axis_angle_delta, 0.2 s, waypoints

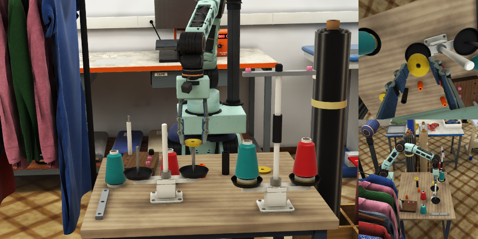R 578 -67 198, 1 -1 -100, 0 -100 1, 52. Base. Camera 2078 -131 656, -97 2 -26, 2 100 -2

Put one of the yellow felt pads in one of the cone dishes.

position: 0.0 0.0 -0.9; rotation: 0.05 -0.97 -0.25 0.1; gripper: 5.1
base: 0.0 0.0 0.0
